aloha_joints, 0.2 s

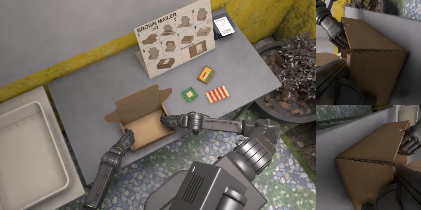R joints -3 46 -35 116 17 -37 -39, 431 -185 811, 63 -26 -74, 27 96 -11, 4, tips 8 33 102, 14 49 103, 4 49 105, -10 48 102, -23 47 91. L joints 33 38 -68 100 49 -28 -62, 483 38 823, 66 -12 -74, 19 98 1, 3, tips 13 -35 102, 17 -51 104, 2 -52 105, -10 -53 102, -24 -53 92. Torso joints 781. Base. Camera 145 100 2050, 28 -22 -93, -62 -78 0
[0.575, 0.666, -1.186, 1.745, 0.855, -0.481, -1.074, 0.04, 0.013, -0.035, 0.102, 0.017, -0.051, 0.104, 0.002, -0.052, 0.105, -0.010, -0.053, 0.102, -0.024, -0.053, 0.092, -0.051, 0.803, -0.618, 2.029, 0.290, -0.642, -0.677, 0.05, 0.008, 0.033, 0.102, 0.014, 0.049, 0.103, 0.004, 0.049, 0.105, -0.010, 0.048, 0.102, -0.023, 0.047, 0.091, 0.781, 0.000, 0.000, 0.000]

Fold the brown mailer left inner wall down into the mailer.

[0.572, 0.664, -1.183, 1.741, 0.853, -0.474, -1.071, 0.00, 0.018, -0.068, 0.080, 0.017, -0.037, 0.098, 0.004, -0.040, 0.099, -0.010, -0.048, 0.100, -0.023, -0.050, 0.091, -0.051, 0.798, -0.618, 2.025, 0.286, -0.644, -0.675, 0.00, 0.016, 0.068, 0.080, 0.017, 0.033, 0.096, 0.004, 0.037, 0.099, -0.010, 0.044, 0.101, -0.023, 0.047, 0.091, 0.781, 0.000, 0.000, 0.000]
